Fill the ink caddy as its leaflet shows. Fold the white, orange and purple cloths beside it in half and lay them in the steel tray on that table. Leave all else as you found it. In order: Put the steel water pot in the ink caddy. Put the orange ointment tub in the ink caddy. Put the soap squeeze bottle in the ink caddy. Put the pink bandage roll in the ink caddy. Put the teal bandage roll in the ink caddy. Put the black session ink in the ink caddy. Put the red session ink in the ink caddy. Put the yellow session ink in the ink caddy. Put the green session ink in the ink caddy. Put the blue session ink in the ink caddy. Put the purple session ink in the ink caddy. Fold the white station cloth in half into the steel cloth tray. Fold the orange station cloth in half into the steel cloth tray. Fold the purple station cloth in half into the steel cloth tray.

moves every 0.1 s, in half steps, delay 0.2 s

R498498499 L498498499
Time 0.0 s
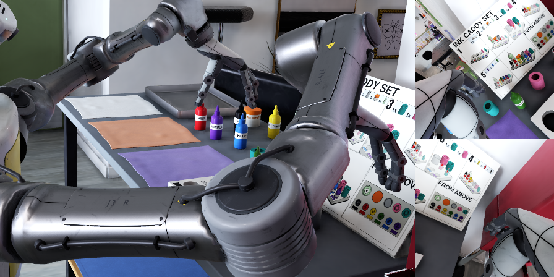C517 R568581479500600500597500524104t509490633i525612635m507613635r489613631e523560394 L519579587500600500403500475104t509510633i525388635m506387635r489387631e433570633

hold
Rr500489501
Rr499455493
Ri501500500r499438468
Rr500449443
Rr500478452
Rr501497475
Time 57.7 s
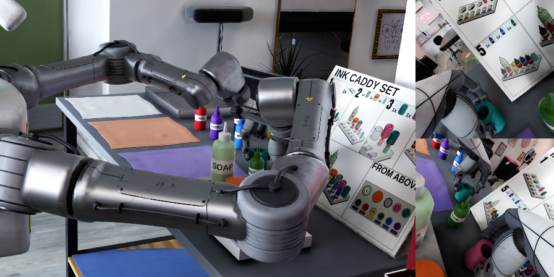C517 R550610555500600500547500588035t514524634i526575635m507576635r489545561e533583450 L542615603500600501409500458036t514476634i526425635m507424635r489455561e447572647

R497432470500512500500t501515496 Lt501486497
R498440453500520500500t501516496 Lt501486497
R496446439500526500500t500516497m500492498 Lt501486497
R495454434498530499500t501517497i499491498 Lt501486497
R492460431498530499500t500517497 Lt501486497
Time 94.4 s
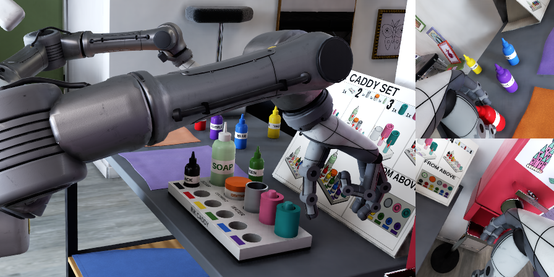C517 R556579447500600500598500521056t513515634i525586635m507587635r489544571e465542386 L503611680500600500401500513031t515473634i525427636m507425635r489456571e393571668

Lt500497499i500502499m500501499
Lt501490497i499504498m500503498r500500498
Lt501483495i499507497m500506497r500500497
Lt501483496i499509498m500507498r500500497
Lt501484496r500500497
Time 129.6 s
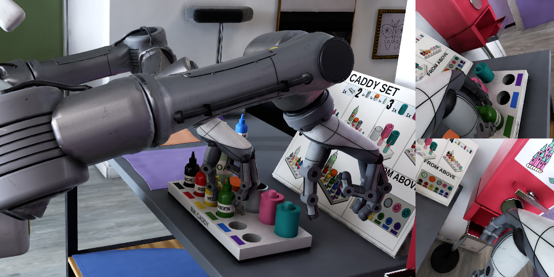C517 R556579447500600500598500521056t513515634i525586635m507587635r489544571e466542386 L521608520500600500404500529025t515471634i526430635m507430635r489454560e470558614

hold
L497498500
hold
Lt501491498i499505499m500504499
Lt500500501i500501500m500501500
Lt500501500i500499500m500499500
hold
Lt500500499i500499500m500499500
Li500499500m500499500
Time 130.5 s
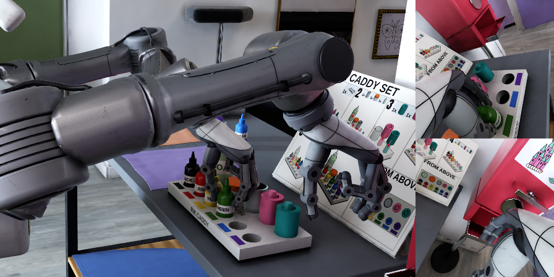C517 R556579447500600500598500521056t513515634i525586635m507587635r489544571e466542386 L521608520500600500404500529029t515474634i526429636m507429636r489454560e470558614

Lt499504500i500494500m500494500r500500501
Lt499504500m500494500r500502505
Li499496500r500503507
Lt500500501r500502507
Lr500501506
Lt500499500r500500504
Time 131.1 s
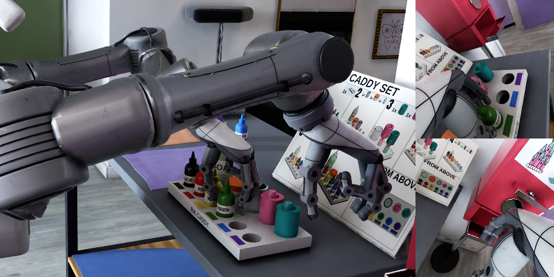C517 R556579447500600500598500521056t513515634i525586635m507587635r489544571e466542386 L521608520500600500404500529039t514478634i526423636m507422636r489456566e470558614

hold
hold
hold
L497490500
L497478500
L497462500
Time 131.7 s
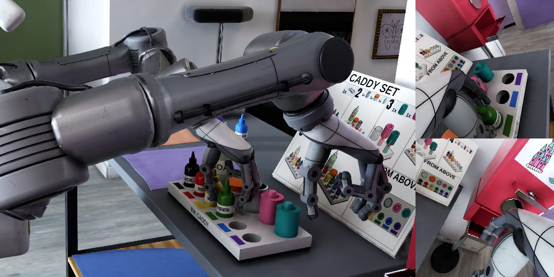C517 R556579447500600500598500521056t513515634i525586635m507587635r489544571e466542386 L521608520500600500404500529038t514477634i525422636m507422636r489457571e470558614

L499452502e492464494
L501438506500498500500
L504428515
L514434541500496500500
L528448566500494500500
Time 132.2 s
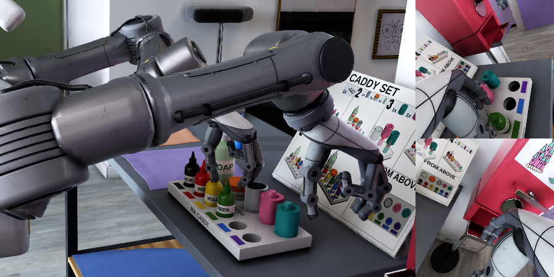C517 R556579447500600500598500521056t513515634i525586635m507587635r489544571e466542386 L521595521500600500404500528038t514477634i525422636m507422636r489457571e467549614

L535462584500492500500
L537466588500492500500
L535470587500492500500
L536470585500492500500
L534472588501492498500
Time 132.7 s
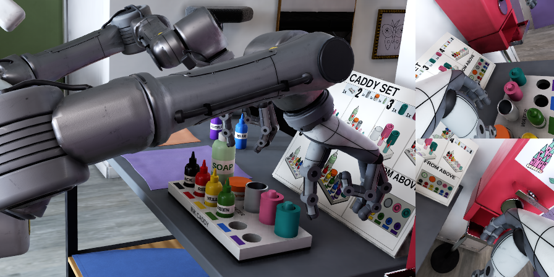C517 R556579447500600500598500521056t513515634i525586635m507587635r489544571e466542386 L530585541500600499402500522038t514477634i525422636m507422636r489457571e460547624

L530476593501490498500e473496532
L523482595500490500500
L515488596500492500500
L505496599501492498500
L500502600501492498500
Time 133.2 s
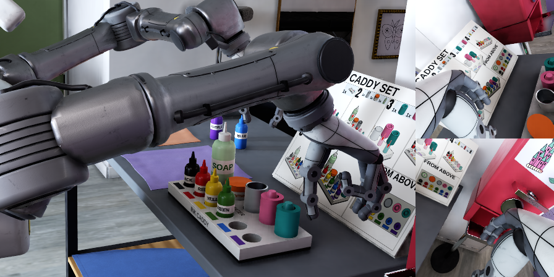C517 R556579447500600500598500521056t513515634i525586635m507587635r489544571e466542386 L538580565500600499401500514038t514477634i525422636m507422636r489457571e452547633

L494506601500494500500
L491510598500494500500
L489512597502492501500e457512540
L488512599502492501500e457510537
L488512599500494500500e458514536
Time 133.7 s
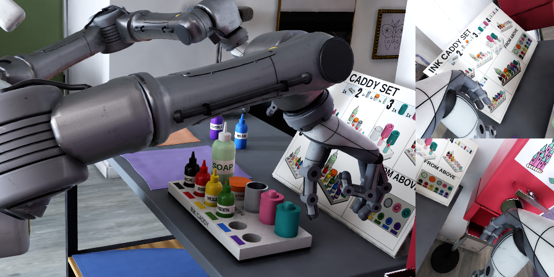C517 R556579447500600500598500521056t513515634i525586635m507587635r489544571e466542386 L537581588500600499400500509038t514477634i525422636m507422636r489457571e444551643

L488512599501494498500e460516533
L489512597501492498500e464516528
L489512597500492500500e462516527
L488514599500494500500e464518525
L488512599500494500500e470512520
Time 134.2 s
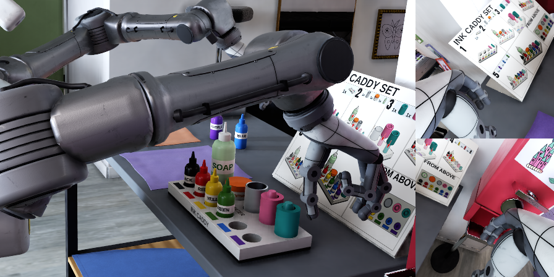C517 R556579447500600500598500521056t513515634i525586635m507587635r489544571e466542386 L535585613501600500400501502038t514477634i525422636m507422636r489457571e432554653

L490510593500494500500
L490510583500494500500
L491514568503494500500
L492520557
L495526534500498500500
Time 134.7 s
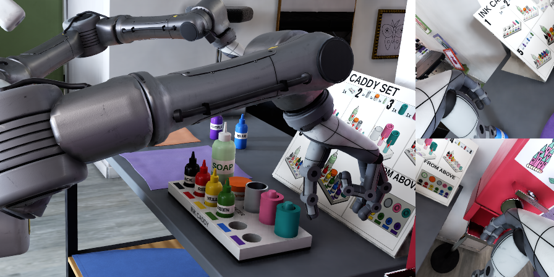C517 R556579447500600500598500521056t513515634i525586635m507587635r489544571e466542386 L532589637500600499400500497038t514477634i525422636m507422636r489457571e423557658

L496530515
L498524503
L497516500
L497508500
hold
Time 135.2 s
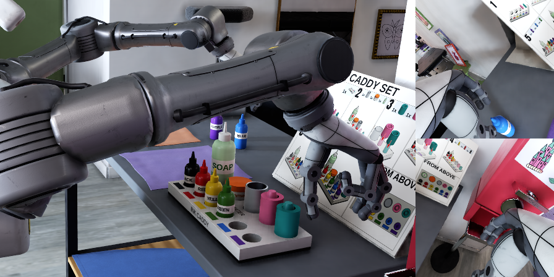C517 R556579447500600500598500521056t513515634i525586635m507587635r489544571e466542386 L532595643500600500400500496038t514477634i525422636m507422636r489457571e421561660

hold
hold
L497506500t500503500i500497500m500497500
L499514502i500496500m500496500
L498526503
L498534503
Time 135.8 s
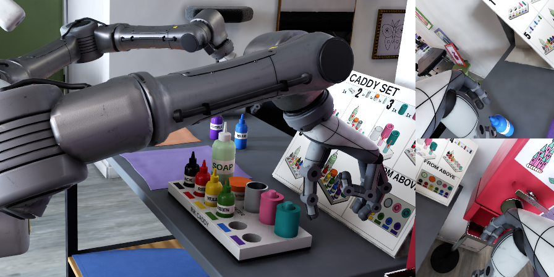C517 R556579447500600500598500521056t513515634i525586635m507587635r489544571e466542386 L532597643500600500400500496042t514478634i525421636m507420636r489457571e421562660

L496538502t500501500
L497538500
L497534500
L497530500e502510501
L497520500
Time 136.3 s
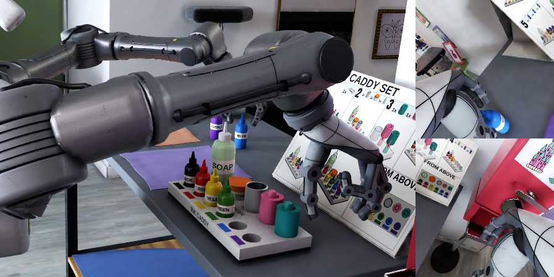C517 R556579447500600500598500521056t513515634i525586635m507587635r489544571e466542386 L532607644500600500400500496046t514480634i525419636m507418636r489457571e420567662

L497512500
L497506500
hold
hold
hold
